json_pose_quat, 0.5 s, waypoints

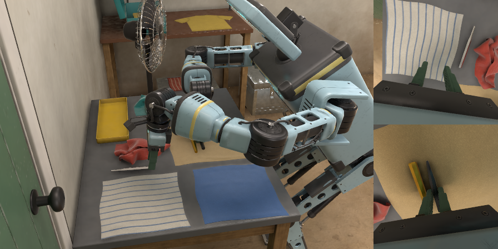R 464 -3 777, 0 -1 -100, -100 -1 0, 14. L 664 224 873, 20 1 -98, -4 -100 -2, 38. Base. Camera 692 1115 1554, -13 -84 -53, -99 17 -2
{"right": {"position": [0.464, -0.003, 0.777], "rotation": [0.004, 0.709, -0.705, 0.001], "gripper": 0.014}, "left": {"position": [0.664, 0.224, 0.873], "rotation": [0.008, -0.995, 0.021, -0.101], "gripper": 0.038}, "base": [0.000, 0.000, 0.000]}

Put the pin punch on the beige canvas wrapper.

{"right": {"position": [0.462, -0.003, 0.776], "rotation": [0.004, 0.708, -0.707, -0.003], "gripper": 0.029}}
